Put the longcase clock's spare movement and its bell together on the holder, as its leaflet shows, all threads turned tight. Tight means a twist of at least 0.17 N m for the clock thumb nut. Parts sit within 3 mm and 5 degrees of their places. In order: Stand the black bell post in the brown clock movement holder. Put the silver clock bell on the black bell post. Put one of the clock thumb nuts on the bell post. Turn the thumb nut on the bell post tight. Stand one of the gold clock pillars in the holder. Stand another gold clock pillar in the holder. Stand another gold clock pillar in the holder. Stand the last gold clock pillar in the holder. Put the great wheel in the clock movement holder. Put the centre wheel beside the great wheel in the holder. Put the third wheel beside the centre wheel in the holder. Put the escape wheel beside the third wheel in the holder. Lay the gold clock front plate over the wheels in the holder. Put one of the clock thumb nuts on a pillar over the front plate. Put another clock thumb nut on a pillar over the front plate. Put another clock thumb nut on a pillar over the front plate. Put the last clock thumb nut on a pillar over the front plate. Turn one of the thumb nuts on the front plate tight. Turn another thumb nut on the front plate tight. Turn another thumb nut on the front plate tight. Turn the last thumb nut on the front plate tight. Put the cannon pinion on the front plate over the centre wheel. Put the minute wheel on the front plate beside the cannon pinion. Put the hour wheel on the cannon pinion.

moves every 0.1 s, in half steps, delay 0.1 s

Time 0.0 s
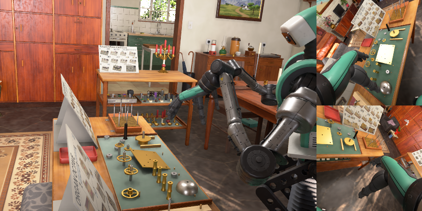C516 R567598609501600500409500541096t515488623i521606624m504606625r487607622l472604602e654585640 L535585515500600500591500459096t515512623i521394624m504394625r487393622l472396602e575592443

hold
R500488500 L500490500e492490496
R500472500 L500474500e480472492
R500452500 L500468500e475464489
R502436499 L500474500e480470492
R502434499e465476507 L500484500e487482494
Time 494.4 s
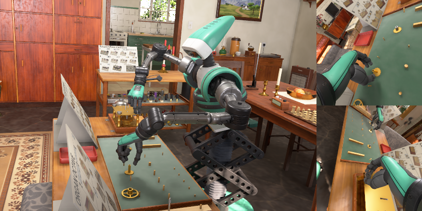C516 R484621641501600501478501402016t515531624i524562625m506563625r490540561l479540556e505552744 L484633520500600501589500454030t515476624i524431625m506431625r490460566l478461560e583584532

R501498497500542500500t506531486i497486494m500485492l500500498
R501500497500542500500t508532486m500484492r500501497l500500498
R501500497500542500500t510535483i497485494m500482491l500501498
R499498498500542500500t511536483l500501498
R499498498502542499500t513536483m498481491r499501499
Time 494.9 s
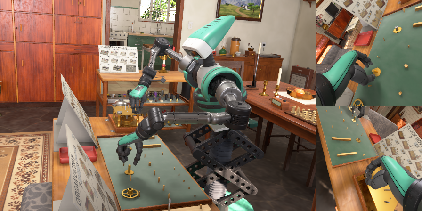C516 R485621641501600500441501419014t509532624i524559624m508564625r490541557l478541552e507542739 L484633520500600501589500454030t515476624i524431625m506431625r490460566l478461560e583584532

R501498497502542499500t515536483m497480490l500501499e499482471
R501498497500544500500
R499498498500544500500t519536483r500501499
R499498498502544499500t521536483m496479490
R499498498503540501500t523536482m495478489e500482460
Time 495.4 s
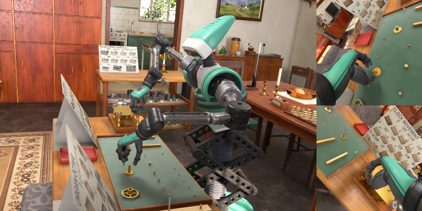C516 R485621640502600500418501443013t504533623i524557624m510564625r490542556l478542551e507539733 L484633520500600501589500454030t515476624i524431625m506431625r490460566l478461560e583584532

R500498500501526502500t526536482
R500498500500512500500
Rt526536482i496487495m504483492
Ri496484493m506487494
Rt515527489i496487495m504489495
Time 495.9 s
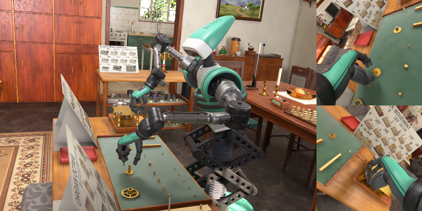C516 R484621641501600500409501460011t507534623i525560625m501560624r490543556l478542551e507537729 L484633521500600501589500454030t515476624i524431625m506431625r490460566l478461560e583584532

Rt505510498i499494498m500497499
Rt497500499i500498499m496501500
Rt499500499i500499499m496502500
Rt500500499i500501499
Rt502499500i500502500m499502500
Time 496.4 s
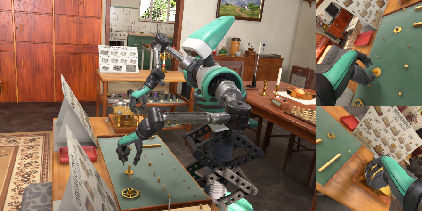C516 R484621640501600501408501460015t504531623i525561625m500561624r490543556l478542551e507537728 L484633520500600501589500454030t515476624i524431625m506431625r490460566l478461560e583584532

Rt505494500i500506500m501507500r500499502l500499502
Rt509491502i499508501m503512501r500499503l501498503
Rt510492502m504509501r500498507l501498506
Rt506497501i499504501m504503501l500499504
R501496502m503498500l500500502
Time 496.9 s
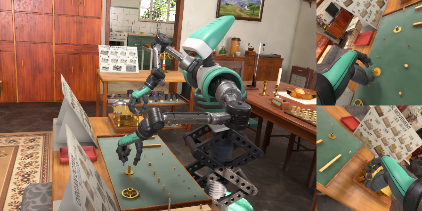C516 R484621640501600501408501460033t513522624i524569625m502572625r490541559l478540555e507537728 L484633520500600501589500454030t515476624i524431625m506431625r490460566l478461560e583584532

R500476506500496500500t500501500m503498500r500500502l500500502
R497456511500490500500t500501500r500500502
R493454523500478500500r500500502
R488466535500468500500r500500502l501500501
R486478540500464500500e521512571
